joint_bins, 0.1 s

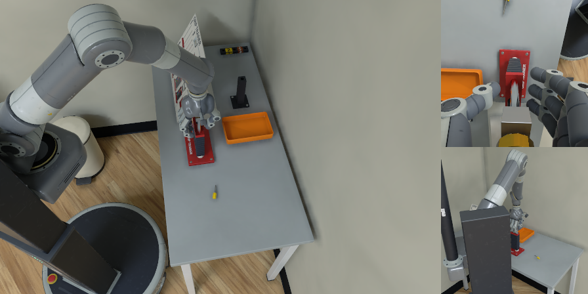R joints 63 41 30 109 -44 44 -148, 464 -318 962, 0 0 -100, -55 83 0, 46, tips 0 -36 176, 30 33 178, 0 33 178, -30 33 178. Torso joints 874. Base. Camera -208 -671 1981, 51 20 -84, 40 -92 3

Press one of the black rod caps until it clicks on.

127 130 127 127 127 127 129 77 128 128 128 128 128 128 128 128 128 128 128 128 128 128 128 128
